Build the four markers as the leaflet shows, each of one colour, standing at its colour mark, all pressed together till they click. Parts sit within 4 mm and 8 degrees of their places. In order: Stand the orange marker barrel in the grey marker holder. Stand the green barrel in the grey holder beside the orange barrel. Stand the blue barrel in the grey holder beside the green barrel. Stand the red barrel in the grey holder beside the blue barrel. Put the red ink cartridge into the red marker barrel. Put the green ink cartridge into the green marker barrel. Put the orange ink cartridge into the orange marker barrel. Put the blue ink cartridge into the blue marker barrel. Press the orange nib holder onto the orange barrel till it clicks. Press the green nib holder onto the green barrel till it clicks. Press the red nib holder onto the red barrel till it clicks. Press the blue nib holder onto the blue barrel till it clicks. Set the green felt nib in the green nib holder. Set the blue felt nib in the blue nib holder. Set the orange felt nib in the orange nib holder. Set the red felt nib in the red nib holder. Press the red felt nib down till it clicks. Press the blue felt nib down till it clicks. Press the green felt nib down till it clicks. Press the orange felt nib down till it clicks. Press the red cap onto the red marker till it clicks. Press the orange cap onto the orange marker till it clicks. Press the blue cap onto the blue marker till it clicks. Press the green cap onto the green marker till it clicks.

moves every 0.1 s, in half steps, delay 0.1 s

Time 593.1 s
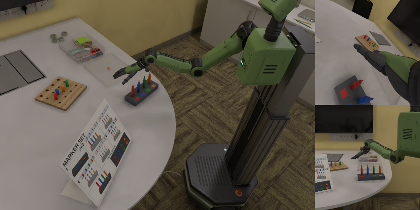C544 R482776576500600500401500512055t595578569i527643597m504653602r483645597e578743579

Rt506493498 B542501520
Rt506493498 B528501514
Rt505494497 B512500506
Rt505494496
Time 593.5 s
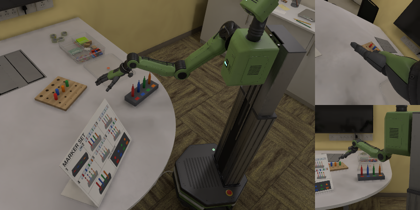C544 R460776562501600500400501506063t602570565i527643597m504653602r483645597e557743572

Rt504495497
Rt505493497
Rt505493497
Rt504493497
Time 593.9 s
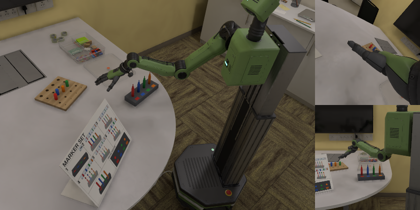C544 R461775563500600500400500506070t608563561i527643597m504653602r483645597e556743572

Rt504493497
Rt504492497
Rt504492497
Rt504492497
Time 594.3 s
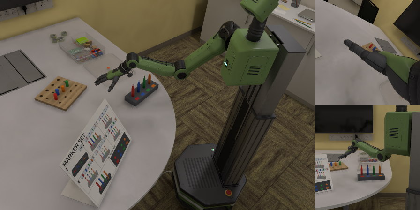C544 R461775563500600500400500506079t613554558i527643597m504653602r483645597e556743572

R500500500t503492496
R512494508500502500500t503492496
R525492520501506501500t503492496
R543510533501506514500t503492496
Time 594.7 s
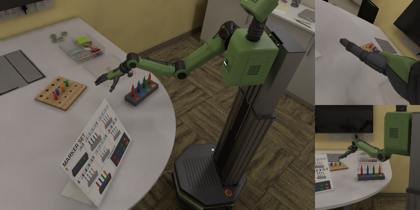C544 R462775563500600500400500506088t617545553i527643597m504653602r483645597e557744572

R556530542502504531500t503492496
R561542540504496544500t502492496
R555542535504490549500t502492496
R547548528503488545500t501493497
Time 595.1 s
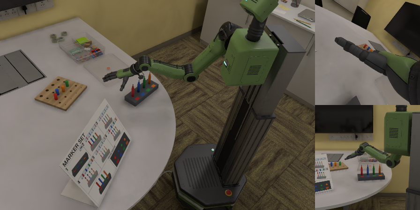C544 R472780571480598502402480508096t621535548i527643597m504653602r483645597e576755581

R537552525501488538500t501495496
R522546517500492524500t501492496
R510534506t501492495
R503520500t501492495
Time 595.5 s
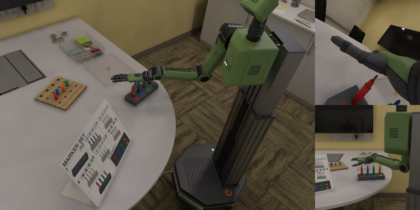C544 R479789576454589500411454500096t622527544i527643597m504653602r483645597e595760589

R500510497500500500500t501492495
hold
R500500500t500496497
Rt500495499
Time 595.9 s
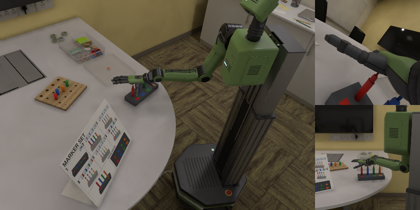C544 R479792576453588500412453500096t624517538i527643597m504653602r483645597e596760589

R500500500
Rt500498500
Rt500499500
Rt500499500
R501508501
R501518501
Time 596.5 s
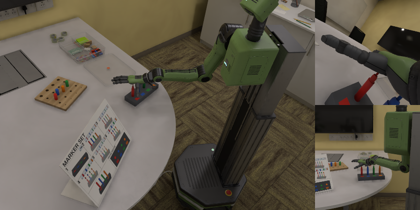C544 R479792576453588500412453500096t624512537i527643597m504653602r483645597e596760589

R501524501501498499500
R500526500
R500526500
R500526503
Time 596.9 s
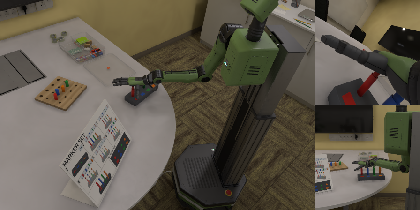C544 R479797577454589500411454499096t624512537i527643597m504653602r483645597e596760588

R500526506500500500500
R503532508
R502532510
R501530508
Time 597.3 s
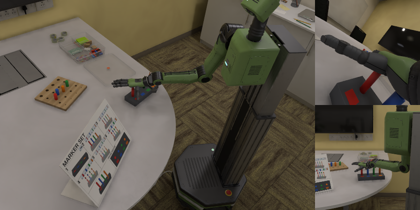C544 R479799577452588500412452498096t624512537i527643597m504653602r483645597e595760588

hold
hold
hold
R502508504
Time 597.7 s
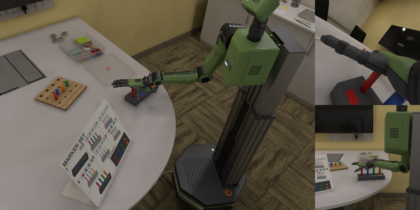C544 R479799577453588500412453499096t623512537i527643597m504653602r483645597e595760588

R502486504
R508466518499502501500
R519454533499504504500
R532468542500504503500
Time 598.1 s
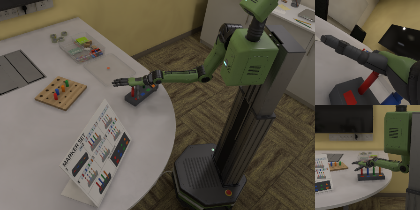C544 R480796578454589500411454500096t623512537i527643597m504653602r483645597e597760590

R535490545
R525510535
R513520522
R505524510
